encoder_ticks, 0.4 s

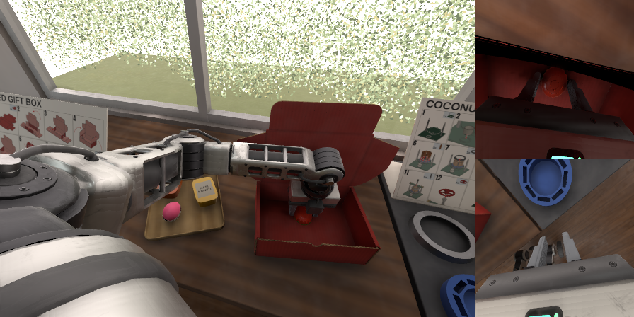R joints 102 64 -111 129 -102 74 -114, 372 -236 148, 18 0 -98, 0 -100 0, 31. L joints 56 30 -72 87 -129 88 -89, 491 153 19, 14 10 -98, 60 -80 1, 54. Torso joints 373. Base. Head 42 40. Camera 103 56 515, 57 51 -65, 66 -75 0
3211,2778,781,3517,890,2893,756,31,2689,2386,1226,3042,582,3049,1030,54,373,0,0,2048,2520,2507

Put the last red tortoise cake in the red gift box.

3211,2778,781,3517,890,2893,756,31,2726,2398,1244,3097,617,3111,1050,54,373,0,0,2048,2520,2507
